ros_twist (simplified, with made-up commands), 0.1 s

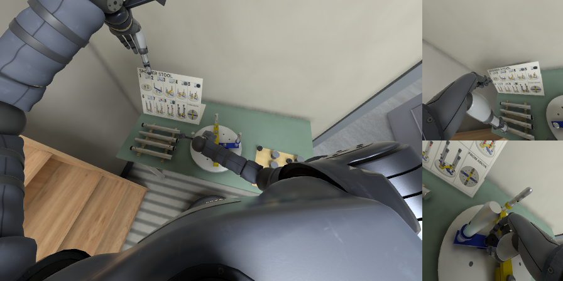R 478 -125 72, 1 1 -100, 76 -65 0, 14, tips 8 27 123, 18 67 125, 6 43 69, -10 40 61, -21 40 55. L 604 25 539, 0 0 -100, -100 0 0, 96, tips 15 12 123, 21 -106 124, 4 -106 125, -13 -107 122, -28 -104 102. Base. Head -20 62. Camera 112 -22 819, 44 -16 -88, -34 -94 0

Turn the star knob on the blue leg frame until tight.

right_twist: {linear: {x: 0.000, y: 0.000, z: 0.000}, angular: {x: 0.07, y: -0.02, z: -0.35}}
right_gripper: {position: 0.000}
right_thumb: {thumb_x: 0.000, thumb_y: 0.000, thumb_z: 0.000}
right_index: {index_x: 0.000, index_y: 0.000, index_z: 0.000}
right_middle: {middle_x: 0.000, middle_y: -0.001, middle_z: -0.010}
right_ring: {ring_x: 0.000, ring_y: 0.000, ring_z: -0.009}
right_little: {little_x: -0.006, little_y: -0.002, little_z: -0.015}
left_twist: {linear: {x: 0.000, y: 0.000, z: 0.000}, angular: {x: 0.00, y: 0.00, z: 0.00}}
left_gripper: {position: 0.096}
left_thumb: {thumb_x: 0.000, thumb_y: 0.000, thumb_z: 0.000}
left_index: {index_x: 0.000, index_y: 0.000, index_z: 0.000}
left_middle: {middle_x: 0.000, middle_y: 0.000, middle_z: 0.000}
left_ring: {ring_x: 0.000, ring_y: 0.000, ring_z: 0.000}
left_little: {little_x: 0.000, little_y: 0.000, little_z: 0.000}
cmd_vel: {linear: {x: 0.000, y: 0.000}, angular: {z: 0.00}}
head: {pan: 0.00, tilt: 0.00}
